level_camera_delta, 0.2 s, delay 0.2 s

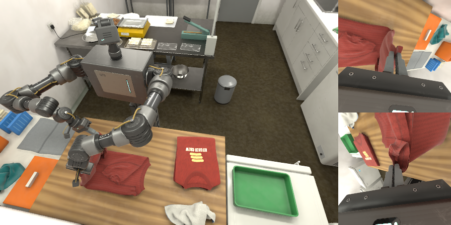R -458 881 522, 59 80 -10, -79 60 13, 2. L -484 881 304, -41 91 7, -90 -42 15, 7. Base. Camera 1143, -2 79 61, 100 3 0

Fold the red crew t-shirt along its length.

R541533492502500511502 L541535492500500502499 B500500500
